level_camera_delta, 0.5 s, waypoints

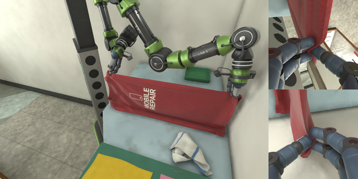R 399 422 514, 23 92 30, 26 -36 90, 0, tips 0 -8 144, 12 4 145, -12 2 146. L -153 422 735, -40 88 -25, -34 -39 -85, 0, tips 0 5 145, 12 -8 146, -12 -7 146. Base. Camera 676, -4 60 80, 100 6 0

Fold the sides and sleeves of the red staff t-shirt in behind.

R498494494500500500500t500531480i500477487m500473483 L498495495499501502501t500468477i500526485m500527485 B500500500
